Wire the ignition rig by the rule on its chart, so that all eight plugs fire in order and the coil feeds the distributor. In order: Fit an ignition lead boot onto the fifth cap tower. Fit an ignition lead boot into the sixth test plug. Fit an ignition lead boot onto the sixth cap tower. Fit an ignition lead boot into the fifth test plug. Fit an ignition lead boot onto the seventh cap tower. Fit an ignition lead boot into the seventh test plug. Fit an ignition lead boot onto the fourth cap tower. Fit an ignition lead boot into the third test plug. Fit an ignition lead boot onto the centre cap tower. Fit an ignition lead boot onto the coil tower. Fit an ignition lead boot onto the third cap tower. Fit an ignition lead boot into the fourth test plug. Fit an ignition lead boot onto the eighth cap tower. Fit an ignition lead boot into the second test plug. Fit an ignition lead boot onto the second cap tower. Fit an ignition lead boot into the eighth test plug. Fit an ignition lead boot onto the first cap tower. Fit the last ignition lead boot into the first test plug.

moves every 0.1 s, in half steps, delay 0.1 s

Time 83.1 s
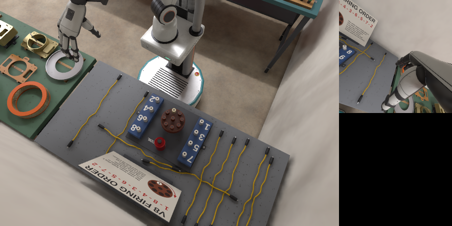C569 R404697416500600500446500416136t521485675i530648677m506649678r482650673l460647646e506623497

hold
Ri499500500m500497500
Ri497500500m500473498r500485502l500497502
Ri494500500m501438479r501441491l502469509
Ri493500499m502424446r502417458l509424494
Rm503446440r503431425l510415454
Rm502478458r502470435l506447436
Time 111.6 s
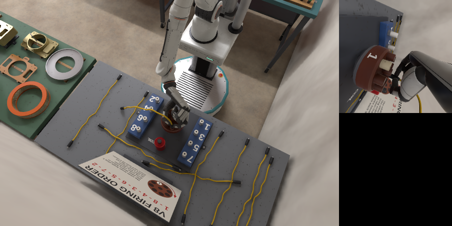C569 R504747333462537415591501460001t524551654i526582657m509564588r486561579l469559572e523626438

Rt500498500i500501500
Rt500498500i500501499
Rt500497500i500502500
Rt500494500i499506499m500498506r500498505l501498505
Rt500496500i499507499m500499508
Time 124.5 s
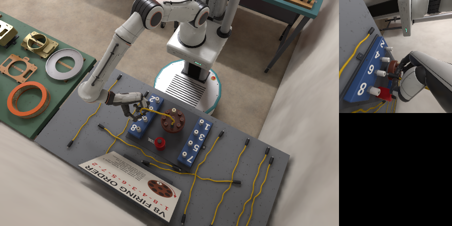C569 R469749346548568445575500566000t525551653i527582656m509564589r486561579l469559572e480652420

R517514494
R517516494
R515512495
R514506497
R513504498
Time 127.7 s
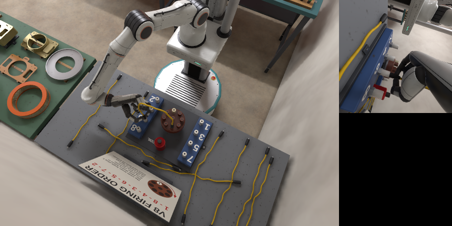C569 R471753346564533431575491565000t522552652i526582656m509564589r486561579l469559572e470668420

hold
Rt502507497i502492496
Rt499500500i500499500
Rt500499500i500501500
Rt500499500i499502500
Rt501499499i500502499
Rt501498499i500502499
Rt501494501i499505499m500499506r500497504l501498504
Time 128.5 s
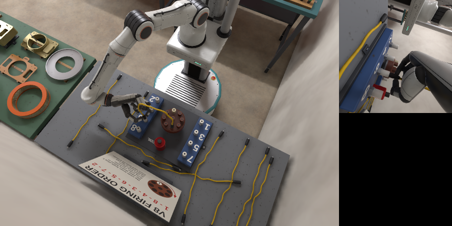C569 R471753346564533431575491565003t522550653i525585657m509564589r486561579l469559572e470668420

Rt502494502m500499508r500496505l500498504
Rt502496502i500503501m499501510r500497509l501498508
Rm499500509r500499506l501498506
Rm500499507l500500504
R501500501m500500503r500500503l500500502
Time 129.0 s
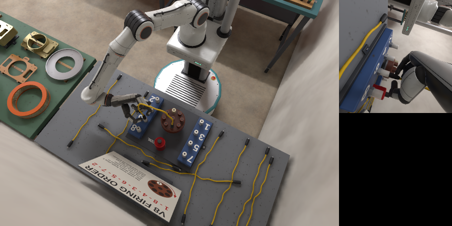C569 R471753346564533431575491565012t524543655i525590657m509563601r486557589l470556581e470668420

R499500501m500500503r500500503l500500503
Rr500500503
R495498509r500500503l501500502
R488496519l501500501
R473490535
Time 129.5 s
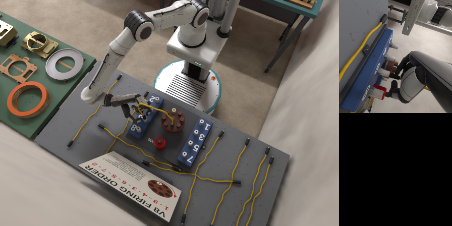C569 R470753347564533431575491566012t524543655i525590657m509562605r486557593l470556584e469668421

R456480554
R465458571504502496500t500494500i499505499
R495430580512504490500t499489500i498511499
R530420571511502488500t497485509i497515509
R556430546504498493500t496486516i497516519
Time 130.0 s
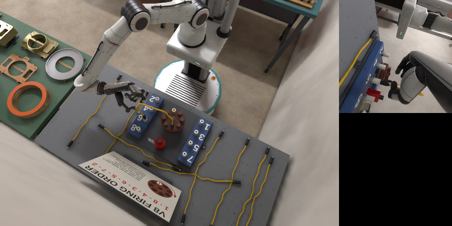C569 R464742364563534430577485562023t524536655i524598657m509562605r486557594l470556584e468656431

R561450526498494496500t498488519i498512519
R547466513t501493512
R527482509498494496500
Rt501499501
R506498503
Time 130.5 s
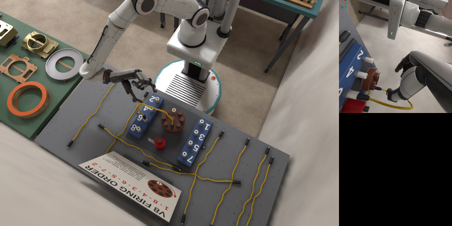C569 R474732370566532432575483564046t522521676i521613678m509562605r486557594l470556584e474646434

Rt499498500i500501500
hold
hold
hold
B498506500
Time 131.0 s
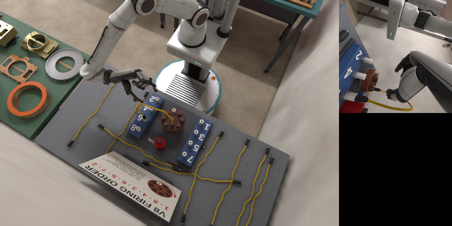C569 R475731370566531432574483565048t521519676i521614678m509562605r486557594l470556584e474646434

B495516500
B492528500
B489538500
B486546500
B483554499
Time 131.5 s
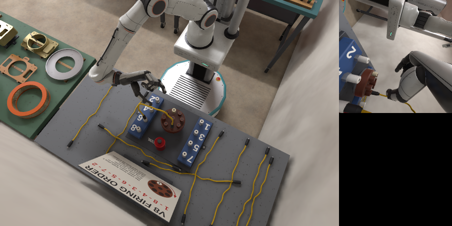C569 R488732367567531432574482565048t521519676i521614678m509562605r486557594l470556584e485646431

B482558499
B482560500
B482561500
B482561500
B483557500
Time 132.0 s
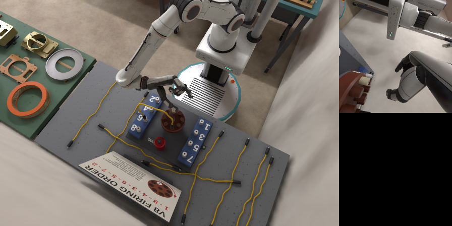C569 R522732360566531432574482565048t521519676i521614678m509562605r486557594l470556584e518646424

B485550500
B487543499
B490533500
B493523500
B496511500
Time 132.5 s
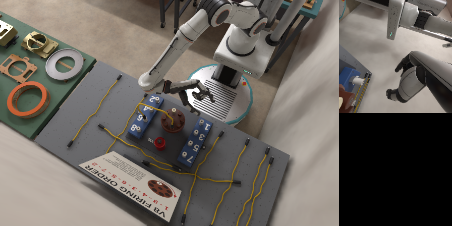C569 R546731355566531432574483565048t521519676i521614678m509562605r486557594l470556584e544646419

hold
hold
hold
hold
hold
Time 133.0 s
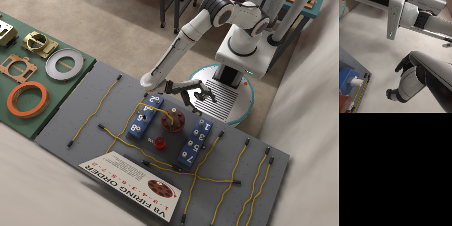C569 R547732355566531432574482565048t521519676i521614678m509562605r486557594l470556584e547646418

R506498497506502500500
R511498491516504501500
R520498483528508502500
R529496475541514502500
R541498464555522505500
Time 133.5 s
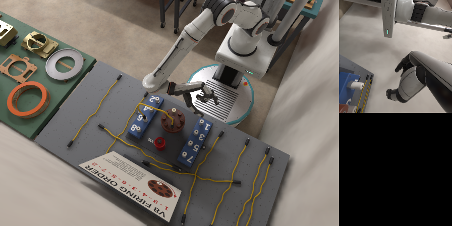C569 R551732351562546436578470555048t521519676i521614678m509562605r486557594l470556584e551643417

R552500455566530508500
R561504448574538511500
R564506442577542513500
R564512439576546518500
R565518438575550519500
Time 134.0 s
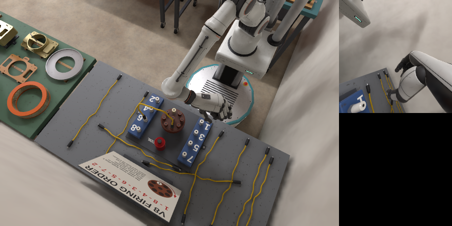C569 R564737339539584463591459504048t521519676i521614678m509562605r486557594l470556584e564633416

R561528445570552521500
R556544451566554520500
R545564460552554517500
R534584469539548517500
R519588485520530510500
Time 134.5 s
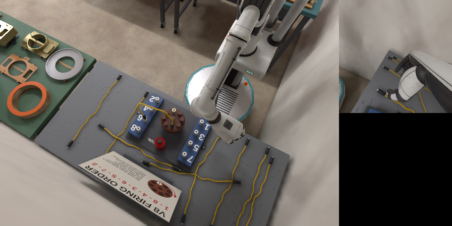C569 R579754328515598514580496440048t521519676i521614678m509562605r486557594l470556584e579632406

R506578497504510504500
R499556504497502503500
R499534504
R500514503
hold
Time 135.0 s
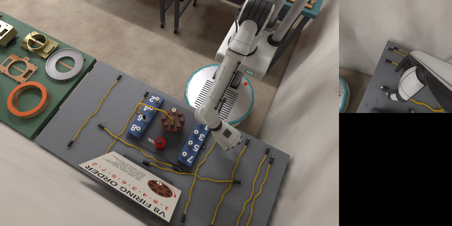C569 R579768327514598516577500436048t521519676i521614678m509562605r486557594l470556584e577637401

hold
hold
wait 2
R500508503500498500500
R500516503500496500500
R501524501500496500500
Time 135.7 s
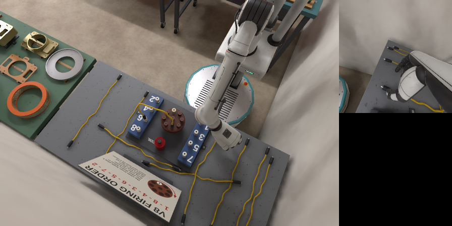C569 R579770327513598516578500438048t521519676i521614678m509562605r486557594l470556584e577638400

R501526501500496500500
R500522503
R500516500
R504508496499506499500
R509502487499514499500
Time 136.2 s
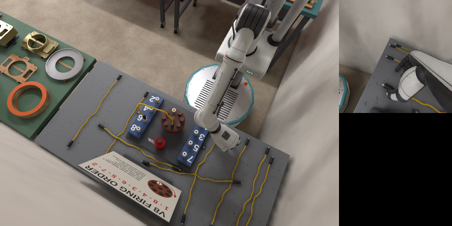C569 R580776327514598516578499438048t521519676i521614678m509562605r486557594l470556584e576641398

R515496478499520501500
R517498475499522501500
R517498478500520500500t500500501
R512498484500516500500t500501500i500497497
R503490494500508497500t501507492i501492486
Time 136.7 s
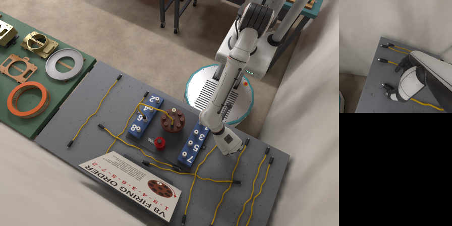C569 R584776321516598515567500425048t521519677i521614678m509562605r486557594l470556584e578640398

R497484506503502494500t501504497i502488479
R493482510504500493500t499496502i502490484
R491484510504500493500t499492505i502490493
R492484509505500494500i500501501
R493484510507500493500t501507500i501497498m500500499r500500498l500500499
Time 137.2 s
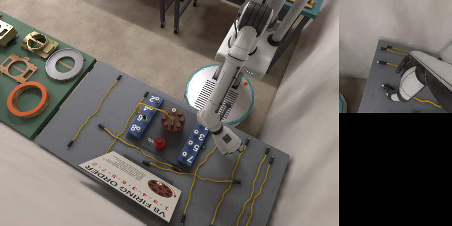C569 R583771322522596518565499424042t521517677i524597657m509562605r486557594l470556584e577640399

R495490509507500493500t500499500i500496499m500499500r499500500l500499500
R493498510507500493500t500499500i501493499
R493500510507500493500t500499500m500500501r500500501l500500501
R493500510504500493500t500501499
R493498507504500493500t500501500
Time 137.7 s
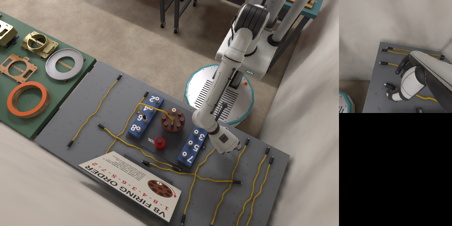C569 R581770324528593523565500424037t522519676i525592657m509562605r486557594l469555585e575642398

R493500510507500493500t500502498i500499500
R493500510507500493500t501507491
R493500510505500494500t502515480
R496500507504500496500t502514481
Rt501510488
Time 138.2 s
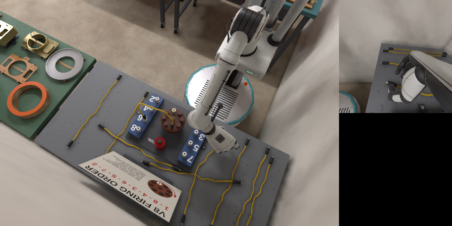C569 R580770327534590528565499424021t524534658i525592657m509562605r486557594l469555585e571645397

R500498503t501506496
Rt500505500
Rt499499500i500497499
Rt500503498i501492497m500500496r500500497l501500497
Rt500499500i500499500m500500501r499500500l501500500
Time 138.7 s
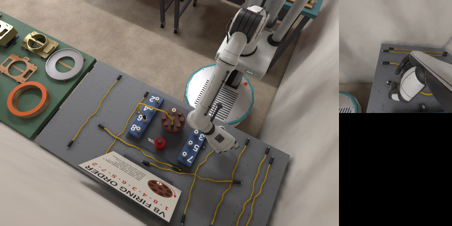C569 R580770327534590528565500424015t524539654i525589656m509562604r486557593l470556584e571645397

Rt501503500i500503501m500500501r500500501
R499500501
R499508501
R497518503499498501500
R496532504497498503500
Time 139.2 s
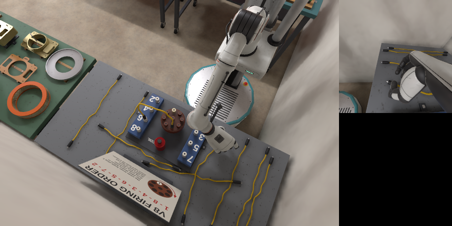C569 R580773327533590528565500424013t525542654i525591657m509562605r486557594l470555585e571646396

R496542504497498503500
R497540506497498503500
R499528504
R500520503
R500514500
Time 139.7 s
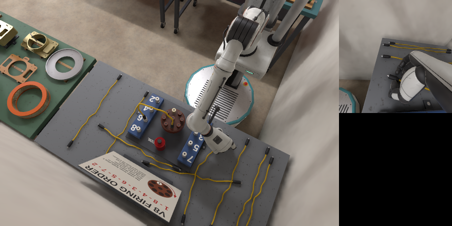C569 R579782327531591527566500425013t525542654i525591657m509562605r486557594l470555585e569651393

R500508500
hold
Rt499502501i500498501
Rt499504501i500496501
R502504504
Rt499503500i500496500
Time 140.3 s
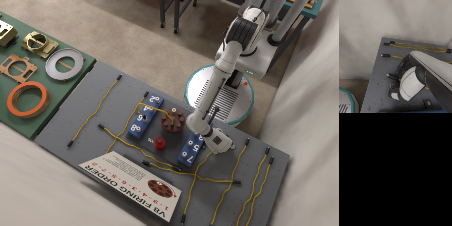C569 R579782327531591527566500425010t526544654i525589656m509562605r486557594l470555585e569652393

Rt499502500i500496500
Rt499502500i500496500
Rt498503501i500496501
Ri500496501
Rt499499501i500501501
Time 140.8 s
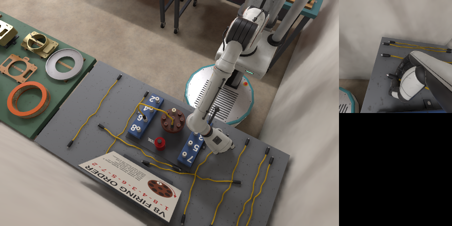C569 R578783327531591527566500425004t526547654i526583656m509562605r486557594l470555585e569651393

Rt500504498i501496498m500500498r500500498l500500498
Rt500510495i502490494m500500495r500500496l500500496
Rt501515493i503486492r500500496l501500496
Ri502487493m500500495r500500496l501501496
Rt501515495i502486494m500500496r500500496l501501496
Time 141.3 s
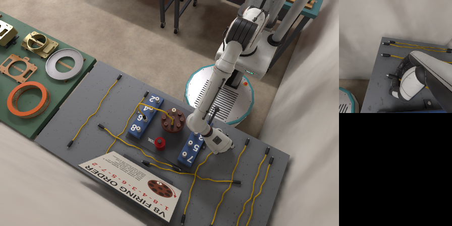C569 R579783327531591527566500425001t526549653i527581655m509562601r486557590l470556581e569652393

Rm500500496r500500496
Rm500500496r500501496l500501497
Rm500500496r500501496l500501497
Ri502486493m500500496r500501496l500501497
R500490503m500500496r499501496l500501497
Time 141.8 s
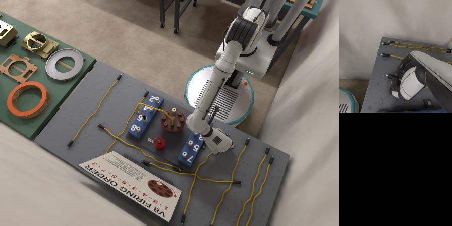C569 R578783327531591527566500425000t526550653i527580656m509562594r486558584l470557575e569651393

R497474503503502500500
R489446503510508498500t501513494i502488493m500501497r499502498l500501498
R478422507520514496500t501508497i502492496m500502498r500502498l500501498
R459414512532522497500t501506497i501494496m500502498
R446416518543530501500t501508497i501492496r500502499
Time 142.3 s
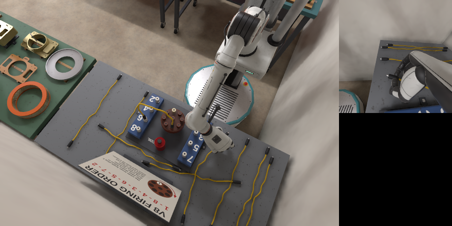C569 R576772328534589532562505422001t525550654i526581656m509563589r486560580l469559572e570647396

R439420523547536505500t502510496i502490495
R439424528547540511500t501511495i502488494l500500501
R447426544544540526500t502513494i503487493m500500501
R464428557533532541500t502514493i503486492
R482434565508496548500l501500500
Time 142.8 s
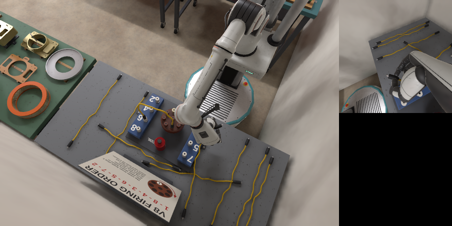C569 R561751336541575552530543415001t525550654i526581656m509564588r486561579l468559572e571638404

R493444567487458547500t502516494i502484492
R483434563484436542500
R460412556488424537500
R443394545492422533500
R442388537497428527500
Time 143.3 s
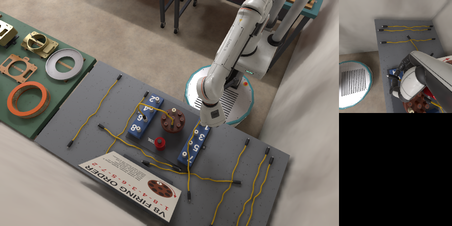C569 R552733352490586550539549422001t524550654i526581657m509564589r486561579l469559572e588619425

R446380529501432525500
R453376522501434525500
R465372514498436526500
R479368511497434524500
R497366503494434524500
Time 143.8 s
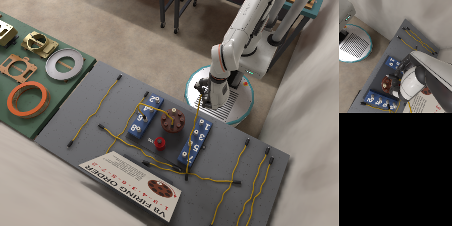C569 R536701357445580523567559455001t524550654i526581657m509564589r486561579l469559572e598612441

R518368495490434526500
R536374490486434525500t503515492
R552380485483436522500
R563388482480438522500
R571396481477440522500
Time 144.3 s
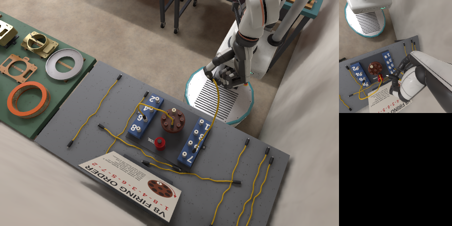C569 R541665352429565472569572491001t525550654i526581657m509564589r486561579l469559572e609610461

R578404482473442521500
R585408480470444521500
R591426475465452517500
R593446463459460512500
R570494447460478499500
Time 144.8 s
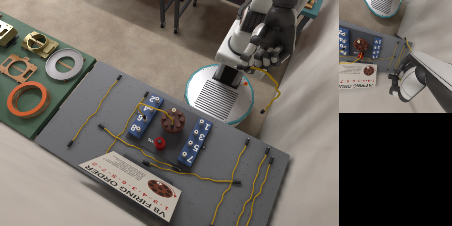C569 R565639344447536424554584502001t525550654i526581657m509564589r486561579l469559572e616614482

R532554432467502480500t503515493
R497602432477518468500
R478620447484526467500
R470626467492526471500
R467628483496522475500
